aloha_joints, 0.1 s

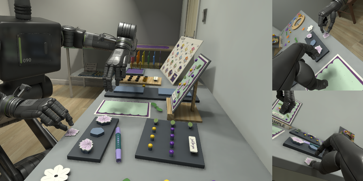R joints 15 52 -24 129 8 -30 53, 500 -169 29, 57 40 -72, 72 17 67, 6, tips 16 32 125, 15 62 126, 7 43 74, -9 41 66, -21 39 60. L joints 88 35 -66 99 92 -70 -14, 510 45 103, 1 -4 -100, -28 96 -4, 66, tips 15 -6 125, 24 -87 125, 6 -87 125, -10 -40 66, -21 -39 59. Torso joints 180. Base. Camera 956 -507 325, -50 80 -32, 84 54 3
[1.530, 0.615, -1.149, 1.720, 1.601, -1.224, -0.245, 0.69, 0.015, -0.006, 0.125, 0.024, -0.087, 0.125, 0.006, -0.087, 0.125, -0.010, -0.040, 0.066, -0.021, -0.039, 0.059, 0.264, 0.905, -0.414, 2.255, 0.146, -0.519, 0.924, 0.06, 0.016, 0.032, 0.125, 0.015, 0.062, 0.126, 0.007, 0.043, 0.074, -0.009, 0.041, 0.066, -0.021, 0.039, 0.060, 0.180, 0.000, 0.000, 0.000]

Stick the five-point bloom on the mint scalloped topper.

[1.530, 0.615, -1.148, 1.720, 1.601, -1.224, -0.245, 0.69, 0.014, -0.007, 0.124, 0.024, -0.087, 0.125, 0.006, -0.087, 0.125, -0.010, -0.040, 0.066, -0.021, -0.039, 0.059, 0.270, 0.900, -0.420, 2.252, 0.145, -0.519, 0.921, 0.05, 0.016, 0.032, 0.125, 0.015, 0.062, 0.126, 0.007, 0.043, 0.074, -0.009, 0.041, 0.066, -0.021, 0.039, 0.060, 0.180, 0.000, 0.000, 0.000]
